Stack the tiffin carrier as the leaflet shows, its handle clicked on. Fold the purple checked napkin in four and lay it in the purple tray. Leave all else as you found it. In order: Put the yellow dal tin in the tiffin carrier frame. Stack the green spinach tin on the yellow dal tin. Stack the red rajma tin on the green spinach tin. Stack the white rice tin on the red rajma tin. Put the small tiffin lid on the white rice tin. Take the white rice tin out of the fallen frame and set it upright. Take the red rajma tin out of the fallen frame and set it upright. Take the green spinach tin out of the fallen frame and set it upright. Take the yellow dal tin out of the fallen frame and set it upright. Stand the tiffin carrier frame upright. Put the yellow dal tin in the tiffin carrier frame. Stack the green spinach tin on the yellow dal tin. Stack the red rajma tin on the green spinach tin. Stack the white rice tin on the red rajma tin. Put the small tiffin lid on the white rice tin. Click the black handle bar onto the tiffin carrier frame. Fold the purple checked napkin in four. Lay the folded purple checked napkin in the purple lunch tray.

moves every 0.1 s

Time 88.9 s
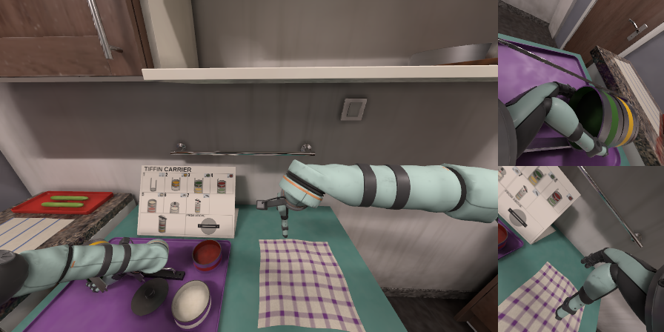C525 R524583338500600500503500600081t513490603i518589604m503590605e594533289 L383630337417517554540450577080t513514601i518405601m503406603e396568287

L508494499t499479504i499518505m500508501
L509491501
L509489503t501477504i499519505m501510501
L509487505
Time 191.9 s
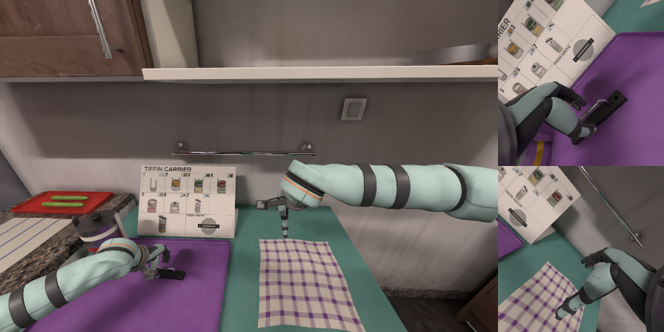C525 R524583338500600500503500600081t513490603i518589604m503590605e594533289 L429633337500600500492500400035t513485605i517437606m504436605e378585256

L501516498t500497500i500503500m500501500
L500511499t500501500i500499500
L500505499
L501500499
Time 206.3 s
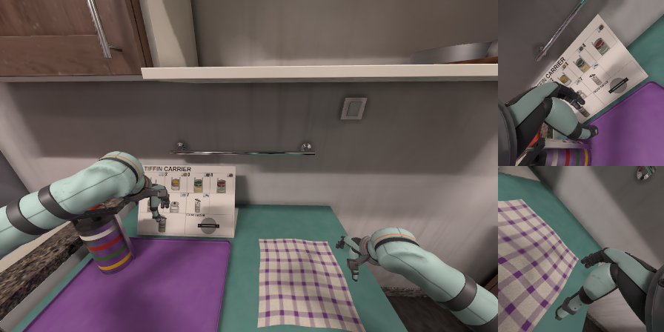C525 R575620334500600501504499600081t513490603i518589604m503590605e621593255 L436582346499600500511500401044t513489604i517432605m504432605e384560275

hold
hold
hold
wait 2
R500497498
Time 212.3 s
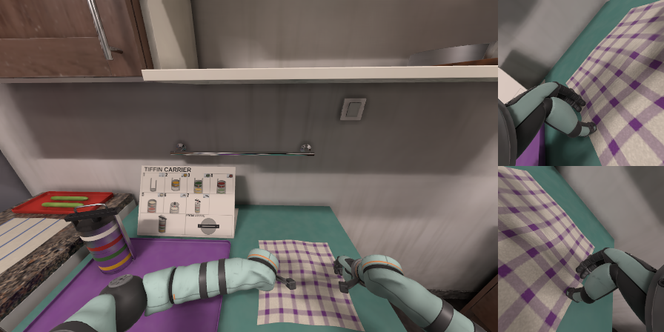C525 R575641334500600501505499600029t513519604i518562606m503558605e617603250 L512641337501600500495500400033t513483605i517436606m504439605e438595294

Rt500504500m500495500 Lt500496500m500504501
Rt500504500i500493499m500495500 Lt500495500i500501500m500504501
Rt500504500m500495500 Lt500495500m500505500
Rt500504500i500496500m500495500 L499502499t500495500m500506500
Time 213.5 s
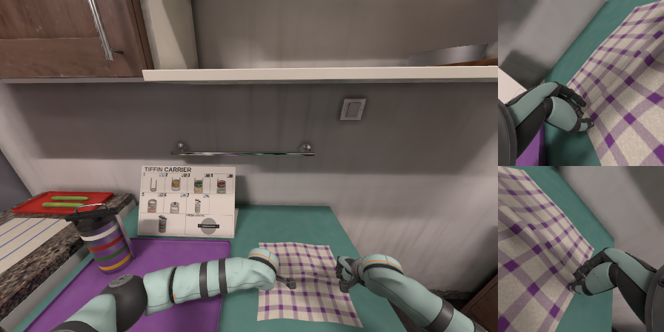C525 R575641334500600500505500600001t513529606i518544606m503541606e618603250 L512641337500600500494500400016t512475605i517438606m504456606e438595294

Rt500507498i500496499m500499499 Lm500506500
Rt501512497i499495498m500498498 Lt500498499i500503499m500501499
Rt501517495i499494497m500497497 Lt501493498i500506499m500502498
Rt502517495i499493497 L499502498t501489498i500508499m500502498
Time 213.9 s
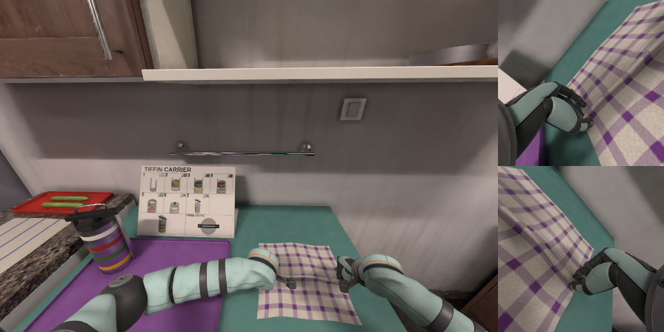C525 R575641334500600500505500600000t512530605i518541605m503540605e618603250 L512641337500600500494500400012t513474604i517440605m504458605e438595294

Lt501489498i500507499
Lm500503499
Lt500493498i500505499m500504499
L498502500t500493498m500505499
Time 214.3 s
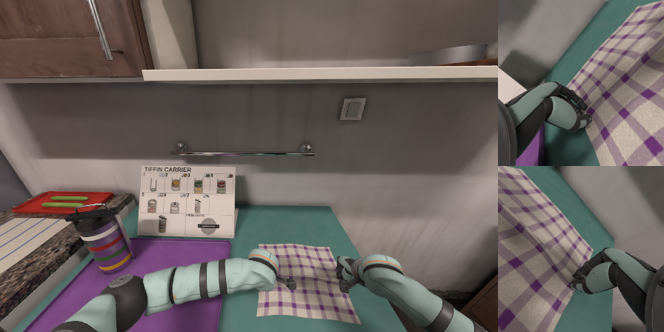C525 R575641334500600500505500600000t512532605i518542605m503540605e618603250 L512641337500600500494500400003t513469604i517447604m503459605e438595294

Li500502500
Lt500492498i500502500
Lm501505498
Lt500491497i500502499
Lm501506498
R500500500 L499501500t500491497
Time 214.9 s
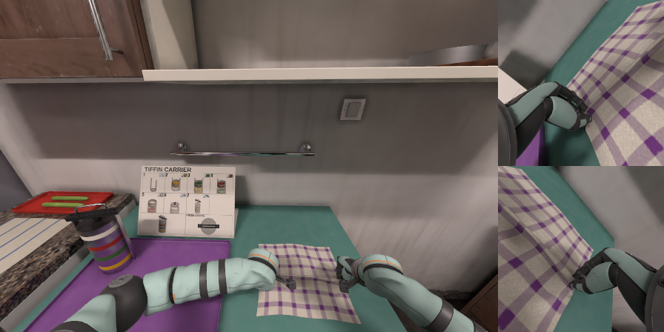C525 R575641334500600500505500600000t512532605i518542605m503540605e617603250 L512641337500600500494500400001t514468604i517450603m503460605e438595294

R500495500499500500500 L499496500
R499488500498500500500 L498489500498500500500
R499478500497500500500 L498479500497500500500
R499472500496500500500 L499472500496499500500
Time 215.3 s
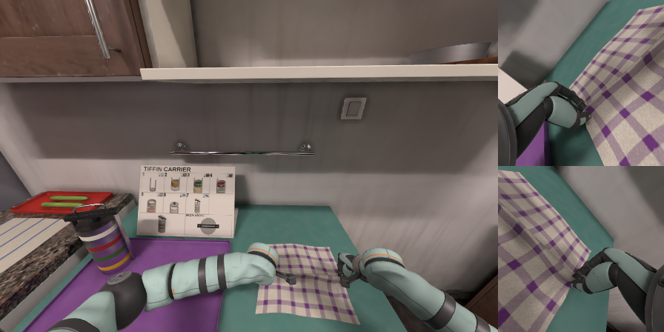C525 R575636333500600497505503600000t513532605i518542605m503540605e618600252 L512636337500600497494497400000t515464603i517450603m504461605e437593294

R499476499496500500500 L499476499496499501500i500501500
R499483499 L499483499
R499490500499500500500 L499491499499500500500
hold
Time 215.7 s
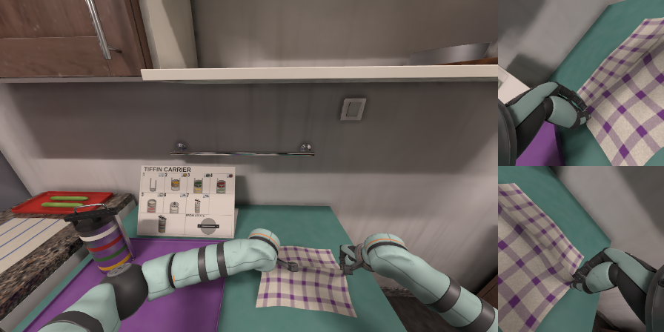C525 R575629333500600493505507600000t513532605i518542605m503540605e619596255 L512629337500600493495493400000t515464603i517450603m504462605e438590296

L499498499
hold
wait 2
R498499499
hold
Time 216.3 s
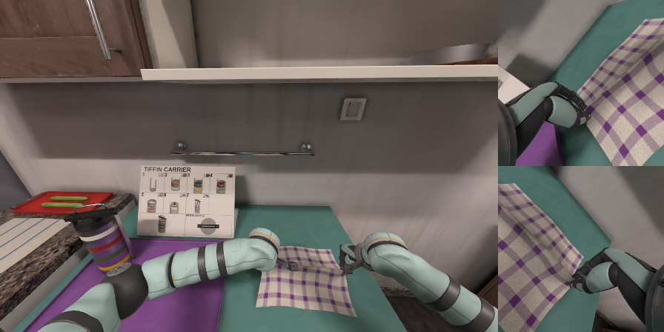C525 R575629333500600493505507600000t513532605i518542605m503540605e619596255 L512629337500600493495493400000t515464603i517450603m504462605e438590296

hold
hold
hold
R496495494499500500500 L496495495499500500500
R492491489498500500500 L492491489
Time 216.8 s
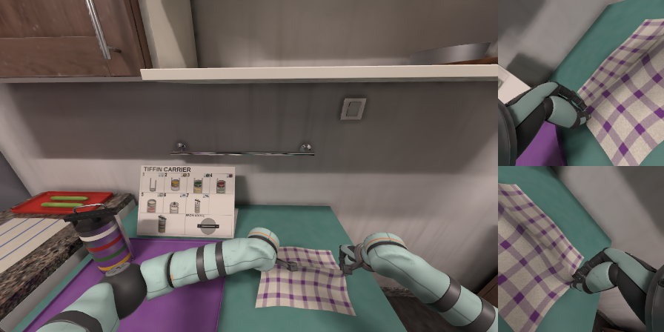C525 R573628332500600492505508600000t513532605i518542605m503540605e619596255 L511628335500600492495492400000t515464603i517450603m504462605e437590296

R486485482497499500500 L486486481497500500500
R481480476496499500500 L480481475495500500500
R478477472495500501500 L478478471495499500500
R477477470494500501500 L477478469494499501500
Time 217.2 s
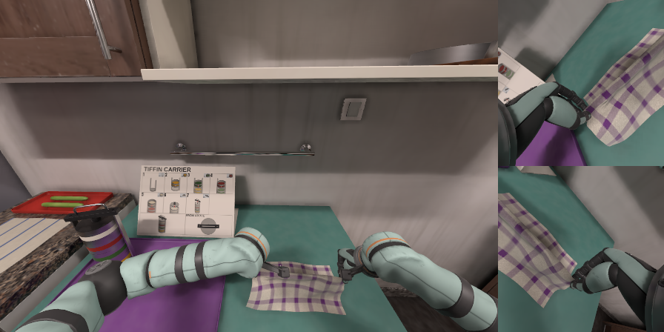C525 R566620321499599486504514599000t513532605i518542605m503540605e621591257 L503620324500599486496486401000t515464602i517450603m504462605e430587296

R476477470494499500500 L477477469494499501500
R477476471494499500500 L477477470493499501500
R476478475492499501500 L476478472492499501500
R476482483492499501500 L476481478492499501500
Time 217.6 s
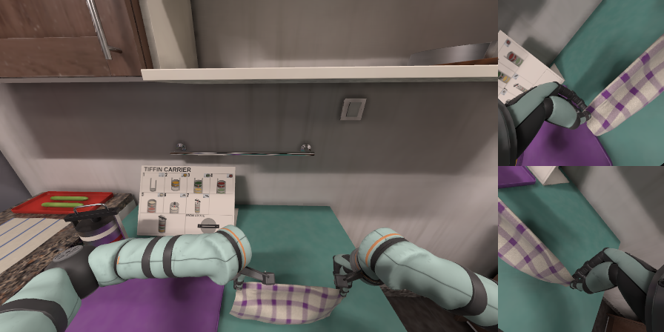C525 R556611310499597476503524597000t513532605i518542605m503540605e621581264 L493611311500597477497477403000t515464602i517450603m504462605e420578298

R484494502494499500500 L483493499494500501500
R493506522496500500500e485512515 L493506521496500500500
R499512530e484520511 L499512530497500500500
R501514531499500501500e484518509 L500513532
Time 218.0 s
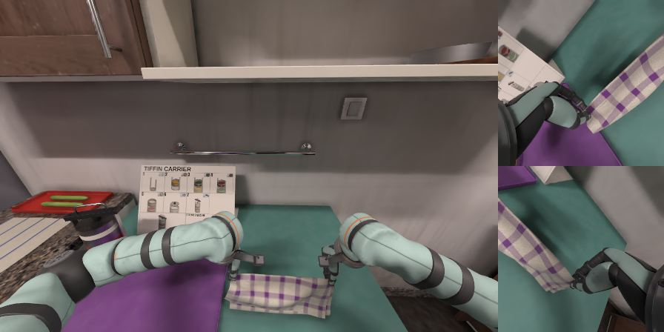C525 R553614318499596471503529596000t513532605i518542605m503540605e615583271 L490613320499596471497471404000t515464602i517450603m504462605e417579296

R501513531499500500500e483516509 L501513531499500500500
R501513530499500500500 L501514530499500500500
R500516529499500500500 L501516530499500500500
R500518528 L501518528
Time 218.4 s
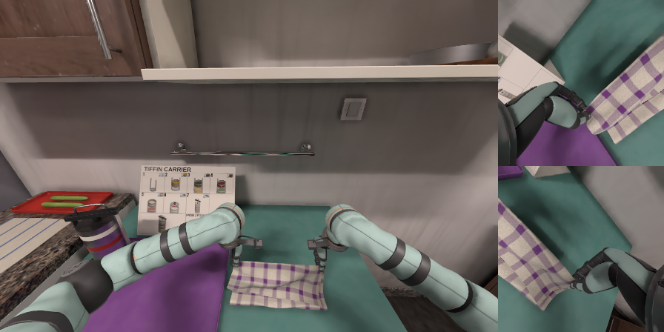C525 R553621332499595468503532595000t513533605i518542605m503540605e608589275 L491621334499595468497468405000t515464602i517450603m504462605e422585295

R501520526500500500500 L501520526500500500500
R501522523500500500500 L500521524500500500500
R501520519500500500500 L500520520500500500500
R501518515500500500500 L501518515
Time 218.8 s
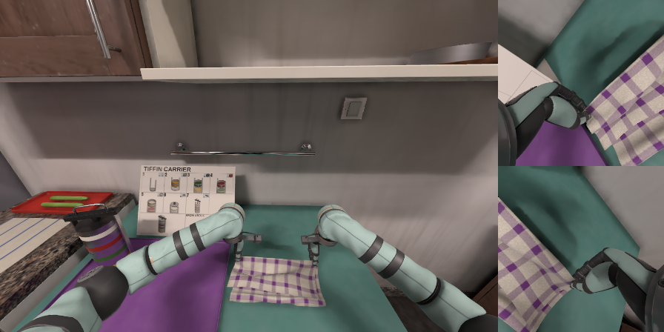C525 R553631342499594466502534594000t513533605i518542605m503540605e601594277 L491631344498594466497466406000t515464602i517450603m504462605e428590295

R500517512 L500517512500500500500
R500517511500500499500 L500517511
R500514509 L500514509
R500510506500500500500 L499511506500500499500
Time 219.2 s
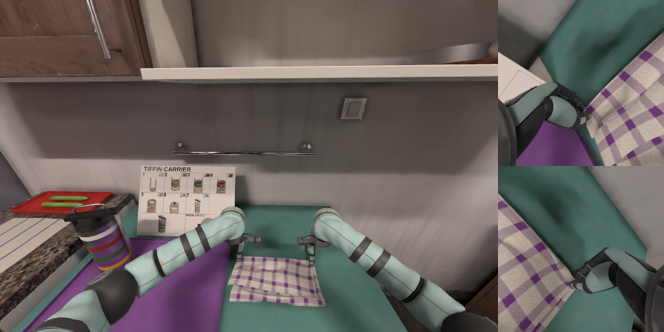C525 R554638347499594465502535594000t513533605i518542605m503540605e596596279 L491638349499594466497466406000t515464602i517450603m504462605e432592294

R500505502 L500505503
L500500500
hold
hold
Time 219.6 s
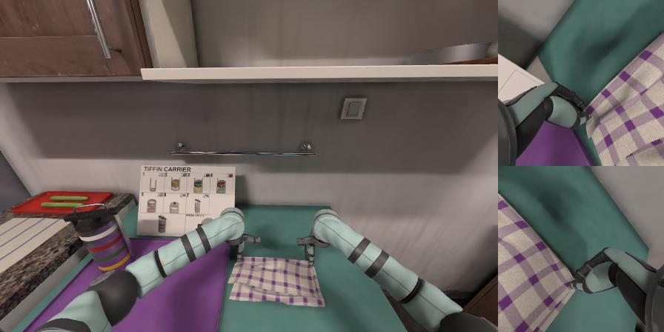C525 R554639347499594465502535594000t513533605i518542605m503540605e596597279 L491639349499594466497466406000t515464602i517450603m504462605e432592294

R500498500t501513495m501497499 L500498500i500501500
R500497502t501505497i500500499m501504500 L500497501t498503500i500497501m500496500
R499496503t500490499i500514501m500517501 L500496502t498516502i500489502m499482501
R499495503t500480500i500524500m500526501 L499495503t497524502i500483502m500475501
